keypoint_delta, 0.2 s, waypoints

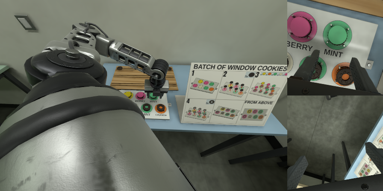R 306 99 -61, 0 100 0, -54 0 84, 110. L 61 434 361, 1 98 19, 100 0 -4, 58. Base. Head 57 50. Camera 500, 0 77 64, 100 0 0

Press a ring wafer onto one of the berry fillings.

R500500500 L469499541500500500500500500 B500500500 E500500
